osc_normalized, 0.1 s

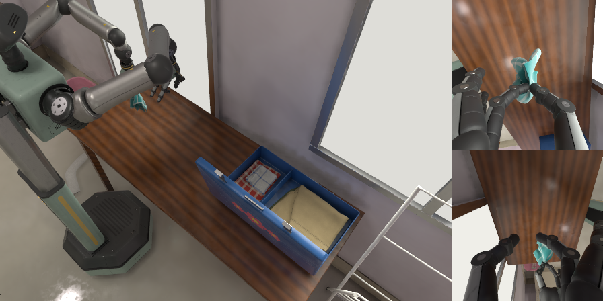R 541 -218 360, 0 6 -100, -100 2 1, 28, tips 0 -24 145, 23 102 129, 0 22 146, -23 102 129. L 481 14 254, 0 -1 -100, 93 -37 1, 0, tips 0 12 145, 23 -77 145, 0 -5 147, -23 -78 145. Base. Camera -193 -1177 1452, 45 39 -80, 65 -76 0

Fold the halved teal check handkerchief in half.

[0.000, 0.000, 0.000, 0.000, 0.000, 0.000, 0.55, 0.000, 0.000, 0.000, 0.000, 0.000, 0.000, 0.000, 0.000, 0.000, 0.000, 0.000, 0.000, 0.001, 0.002, 0.007, 0.001, 0.001, 0.050, 1.00, 0.000, 0.000, 0.000, 0.000, 0.000, 0.000, 0.000, 0.000, 0.000, 0.000, 0.000, 0.000, 0.000, 0.000, 0.000]
